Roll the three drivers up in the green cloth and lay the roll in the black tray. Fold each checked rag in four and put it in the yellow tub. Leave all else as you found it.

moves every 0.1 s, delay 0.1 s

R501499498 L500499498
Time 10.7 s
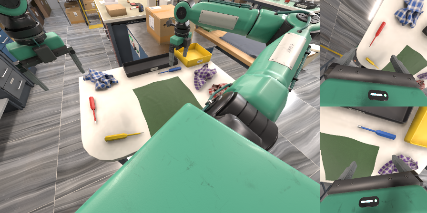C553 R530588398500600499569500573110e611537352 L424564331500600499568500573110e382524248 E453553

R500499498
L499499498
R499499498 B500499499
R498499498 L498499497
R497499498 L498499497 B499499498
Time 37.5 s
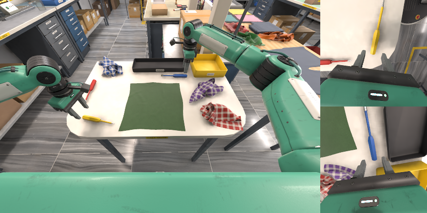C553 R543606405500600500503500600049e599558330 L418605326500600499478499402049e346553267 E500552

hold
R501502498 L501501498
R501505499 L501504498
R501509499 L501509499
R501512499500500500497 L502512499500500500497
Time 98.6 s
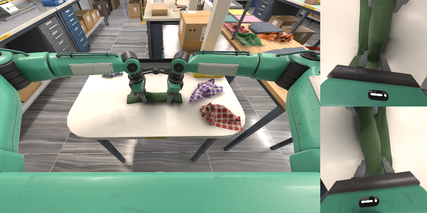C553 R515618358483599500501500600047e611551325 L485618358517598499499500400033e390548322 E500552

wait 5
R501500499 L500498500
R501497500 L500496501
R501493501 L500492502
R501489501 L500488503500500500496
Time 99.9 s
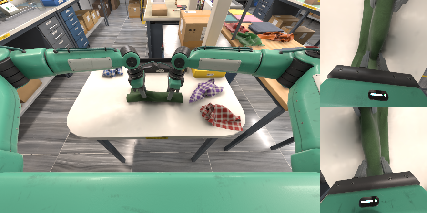C553 R516613360483599500500500600039e611548324 L485611360518598500499500400025e391545322 E500552

R501489506501500500500e497493501 L501489506500500500500e505495502
R501492507501500500496 L501491506501500500496
L501496503
R500499500500500500496 L501499500500500500496
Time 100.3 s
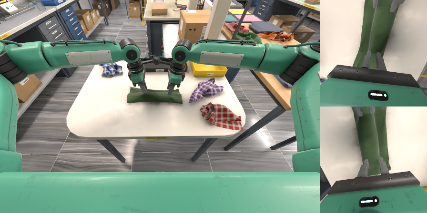C553 R516608363483599500500500600031e611545324 L486607363517598500499501400017e392542323 E500552

hold
R500499499500500500496 L500500499500500500497
L500499499
R500499499500500500496 L500499499500500500497
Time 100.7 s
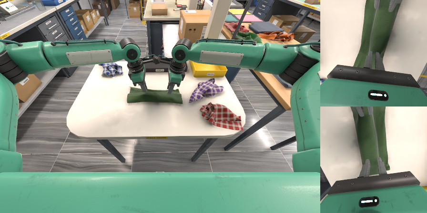C553 R516608363483599500500500600023e611545324 L486607363518598500499500400010e392542323 E500552

hold
R500499499500500500496 L500499499500500500497
hold
R500499499500500500496
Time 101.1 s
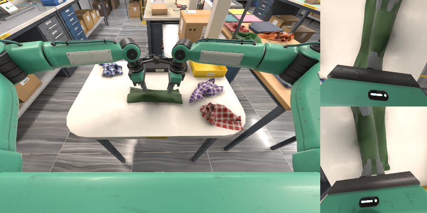C553 R516608363483599500500500600015e611545324 L486607363518598500499500400000e392542323 E500552

hold
R500499499500500500497
hold
R500500499501500500497
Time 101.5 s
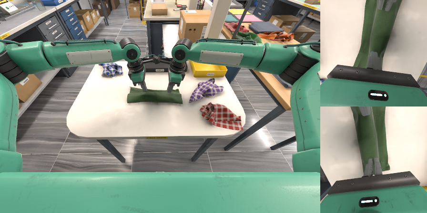C553 R516608363483599500500500600007e611545324 L486607363518598500499500400000e392542323 E500552

hold
R501499498500500500538 L500499498500500500528
R501499497500500499500 L499499497500500501500
R500499496500500498537 L497500495500500502539
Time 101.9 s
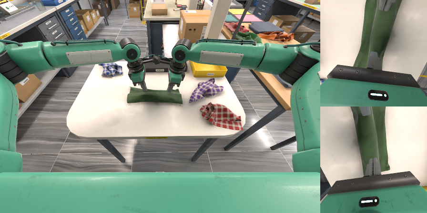C553 R516608362483599500500500600024e611545324 L486607362517598500499500400014e392542323 E500552

R500499494500500497500 L495500493500500503500
R500500492500500496511 L494500492500500504514
R500500491500500496500 L493500492500500505500
R500500492500501496511 L494500492500500504515
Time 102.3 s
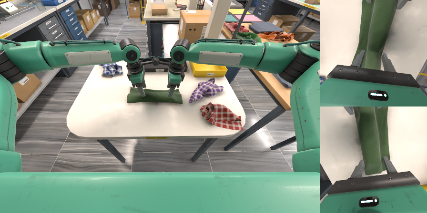C553 R516608360488599500500500600061e609544325 L483607360512599500499500400057e392541322 E500552

R500499495 L496500494500500503500
R500500497500500498500 L497501496
R501502498 L499503498
R500506498 L500506499
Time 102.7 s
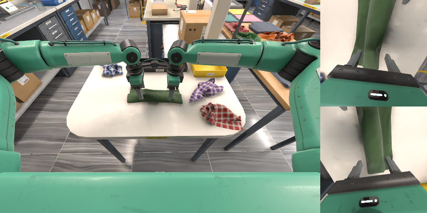C553 R516609358492600500501500600072e608543326 L482608358509600500499500400072e391541322 E500552

R500509499 L500509499
R500511499 L500511499
R500512499 L500513499
R500513499 L501513499
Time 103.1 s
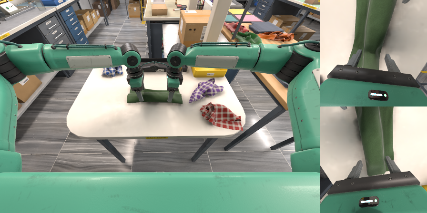C553 R516613358492600500501500600072e608546326 L482612358509600500499500400072e391543323 E500552

R500512499 L501512499
R501510499 L500510499e503503502
R501507499 L500507498
R500504499 L500503499
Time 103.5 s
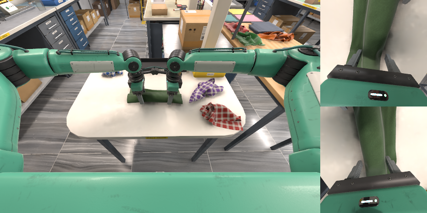C553 R516618358492600500501500600072e608549326 L482618358509600500499500400072e392545323 E500552

hold
hold
R500499499
hold
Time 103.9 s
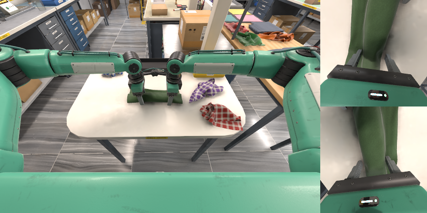C553 R516619358492600500501500600072e608549326 L482618358509600500499500400072e392545323 E500552

L499499499500500501500
R500499499500500499500 L495500499
R500499500500500498500 L490500500500500502500
R500499500500500497500 L485499500500500503500
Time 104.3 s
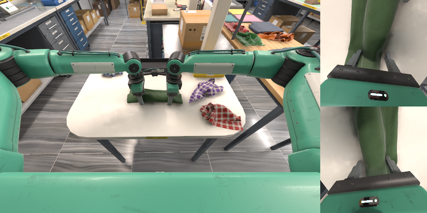C553 R516619358493600500501500600072e607549326 L480619358508600500499500400072e391545322 E500552

R500500499500500497500 L485499500500500503500
R501500499500500498500 L487499500500500503500
R501499500500500499500 L492499500
hold
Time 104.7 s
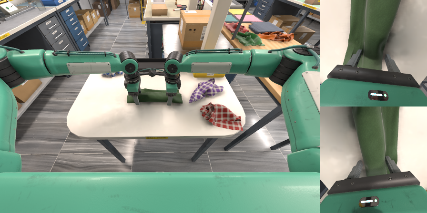C553 R516619358496600500501500600072e605548327 L475618359504600500499500400072e389545321 E500552

R500499499
L500499499
hold
hold
R500500499500500500495 L500499499500500500495
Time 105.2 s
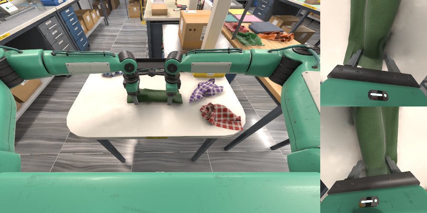C553 R516619358496600500501500600072e605548327 L474618359503600500499500400072e389545321 E500552

hold
R500499499500500500495 L500499499500500500495
hold
R500499499500500500497 L500499499501500500497
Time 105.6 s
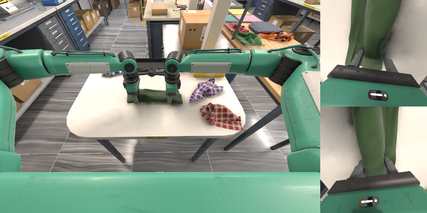C553 R516619358496600500501500600062e605548327 L474618359504600500499500400062e389545321 E500552

hold
hold
R501499499500500500495 L501499499500500500495
hold
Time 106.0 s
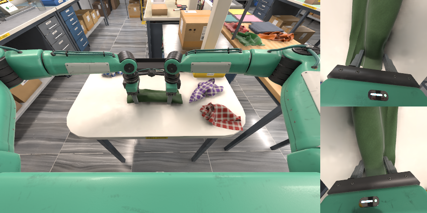C553 R516619358496600500501500600054e605548327 L474618359504600500499500400054e388545321 E500552

R500499499500500500495 L500499500500500500495
Re497497501
R500500500500500500497 L500499499500500500497
hold
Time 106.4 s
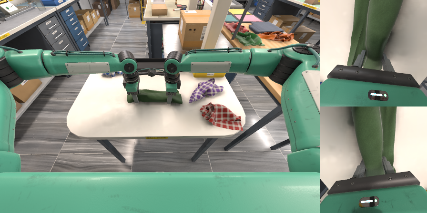C553 R516619358496600500501500600050e605547327 L474618359504600500499500400046e388545321 E500552

R501499499
R501499499500500500495 L501500499500500500495
hold
R500499499500500500495 L500499499500500500495
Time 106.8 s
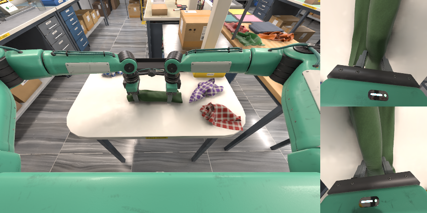C553 R516619359496600500501500600046e605547327 L474619359504600500499500400041e389545321 E500552

hold
R500499499500500500495
hold
hold
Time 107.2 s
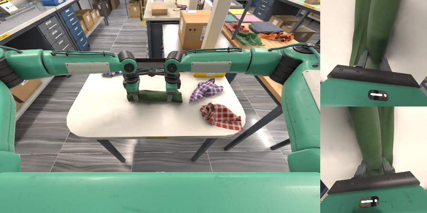C553 R516619359497600500501500600046e605547327 L474618359504600500499500400036e388545321 E500552

L500499500500500500495
hold
R500499499500500500495 L500500499500500500495
hold
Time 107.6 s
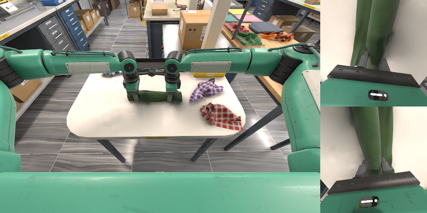C553 R516619359497600500501500600039e605547327 L474618359504600500499500400026e388545321 E500552

R500500500501500500495 L500499499500500500497
hold
R501501499500500500495
hold
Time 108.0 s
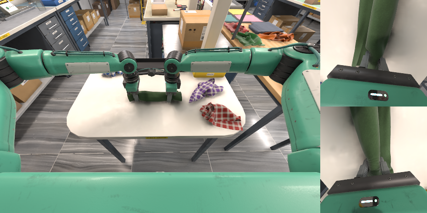C553 R516619359496600500501500600031e605547327 L474618359504600500499500400025e388545321 E500552

R501501500500500500495
hold
R500501499500500500496
hold
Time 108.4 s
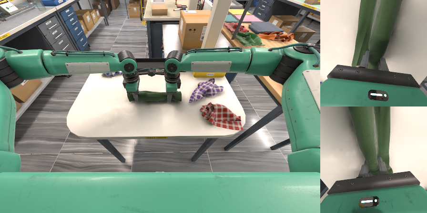C553 R516619359496600500501500600026e605547327 L474618359504600500499500400026e388545321 E500552

R501501500500500500495 L501500499500500500495
hold
hold
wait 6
L500498499
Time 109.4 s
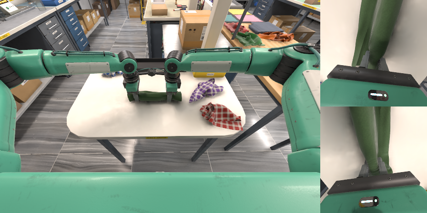C553 R516619359496600500500500600026e605547327 L474618359504600500500500400025e389545321 E500552

R500499500 L500497500
R501497501 L501496500
R501494501 L501494500
R501491501 L501491500
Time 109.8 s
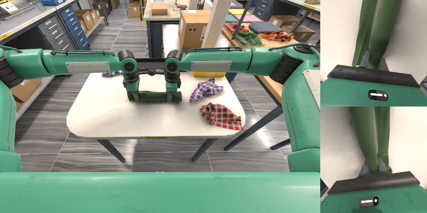C553 R516618359496600499500501600026e605546327 L474617359504600500500500400025e389544321 E500552

R500490501 L500490501
R501489502 L500489501
R501489502 L501489502e503494501
R501489502 L501489502e503494501
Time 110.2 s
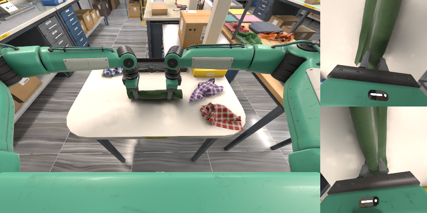C553 R517614360496600500500500600026e605545327 L474613360504600500500500400025e389542321 E500552

R501489502 L501489502e503494501
R500489503 L501490502e502497501
R500490503 L501491502e504498502
R501490505501501500500 L501491505
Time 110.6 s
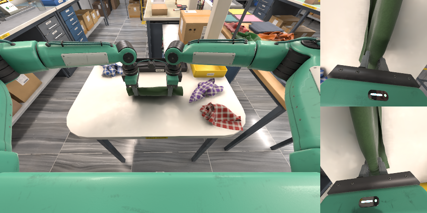C553 R517609361496600500500500600026e605543327 L475609362504600500500500400025e389540321 E500552

R502490508502501500500 L502490508501500500500
R503490513502501500500 L502490512502500500500
R502490516502500500500 L502490515503500500500
R503489520503500500500 L503489520503500500500
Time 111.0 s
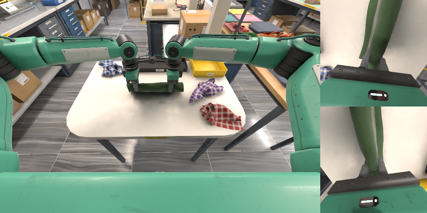C553 R518605367496600502500498600026e604541327 L475605367504600502500502400025e391538322 E500552

R503488522504501500500e495493501 L503488522504500500500
R504488525505501500500 L504488524504500501500
R504489526505501500500 L504489525505500501500
R504490526505501500500 L504490525505500500500
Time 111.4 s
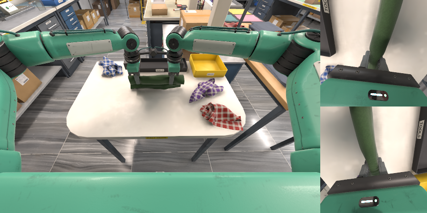C553 R519601377497600508501492600026e603539327 L477601378503600508500508400025e396537324 E500552

R504490525505501500500 L503490524504500500500e512495505
R503490523505501500500 L503491523504500500500
R503491522505501500500 L503491522504501500500
R503492519504501500500 L503492519504500500500
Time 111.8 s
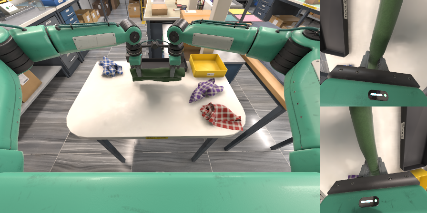C553 R521598388497599514501486599026e600538328 L478597388503599514500514401025e400535326 E500552

R503494516503501500500 L502494515503500500500
R502495511 L502496510503500500500
R501496507502500500500 L501497506
hold
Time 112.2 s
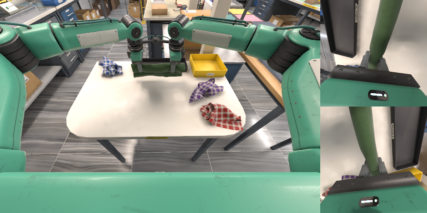C553 R521596393497599517501483599026e599538328 L479595393503598517500517402025e403535327 E500552

hold
hold
R500499499500501501500 L500499499
hold
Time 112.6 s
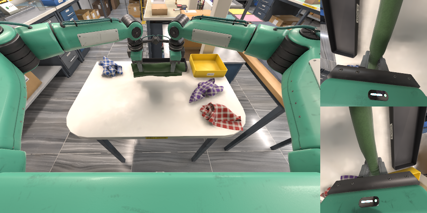C553 R521596393497598517501483598026e599538328 L479595394503598518500518402025e403535327 E500552

hold
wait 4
R501499502e496498501 L501499501
R501500505501501500500 L501500504501500500500
R501500510502501500500 L501501509502500500500
